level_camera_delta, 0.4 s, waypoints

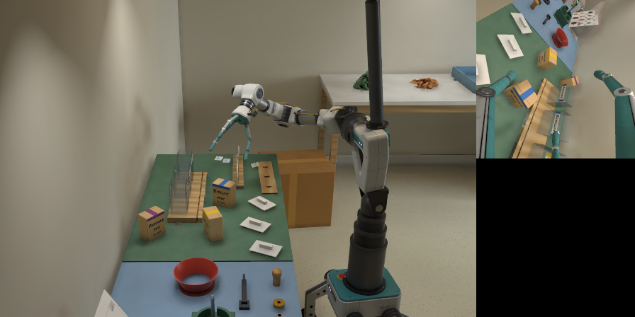R -56 905 2014, -41 59 -70, -88 -47 12, 175, tips 0 -94 200, 82 47 200, -82 47 200. Base. Camera 1156, 0 43 90, 100 0 0

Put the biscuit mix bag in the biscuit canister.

R500568485494501496463t500521500i482490500m518490500 B500500500
